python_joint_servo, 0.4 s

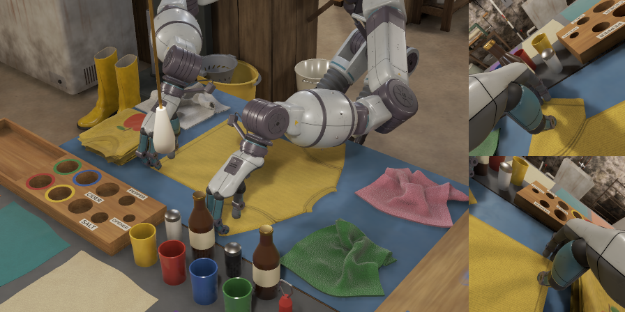R joints 122 2 -91 63 57 -65 58, 927 225 830, 0 0 -100, 98 19 0, 36, tips 22 30 154, 30 86 155, 6 86 155. L joints 91 45 -31 68 44 -73 16, 948 534 824, 0 0 -100, -98 -20 0, 36, tips 21 -30 154, 30 -86 154, 6 -86 155. Torso joints 292. Base. Camera 1669 1528 1805, -50 -67 -55, -79 62 -3
right.servo_j([2.135, 0.028, -1.584, 1.100, 0.990, -1.141, 1.010])
right.gripper.move(0.036)
right.move_thumb(0.022, 0.030, 0.154)
right.move_index(0.030, 0.086, 0.155)
right.move_middle(0.006, 0.086, 0.155)
left.servo_j([1.592, 0.784, -0.538, 1.192, 0.764, -1.275, 0.273])
left.gripper.move(0.036)
left.move_thumb(0.021, -0.030, 0.154)
left.move_index(0.030, -0.086, 0.154)
left.move_middle(0.006, -0.086, 0.155)
torso.move(0.292)
base.move(0.000, 0.000, 0.000)

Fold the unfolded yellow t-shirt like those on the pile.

right.servo_j([2.129, 0.027, -1.585, 1.098, 0.985, -1.137, 1.011])
right.move_index(0.030, 0.086, 0.154)
left.servo_j([1.588, 0.783, -0.538, 1.189, 0.763, -1.270, 0.272])
left.move_thumb(0.021, -0.030, 0.153)
left.move_index(0.030, -0.086, 0.155)
